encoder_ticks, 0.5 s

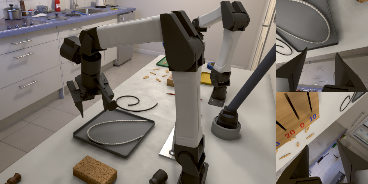R joints -44 -5 122 56 34 -36, 314 -370 118, 63 55 -55, -16 78 60, 75. L joints 4 11 95 60 77 -32, 406 263 111, 23 -24 -94, 61 79 -5, 75. Camera 25 803 506, 35 -83 -44, -91 -41 5
1542,1993,3432,2691,2429,1635,75,2090,2170,3125,2730,2928,1688,75

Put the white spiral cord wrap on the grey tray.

done
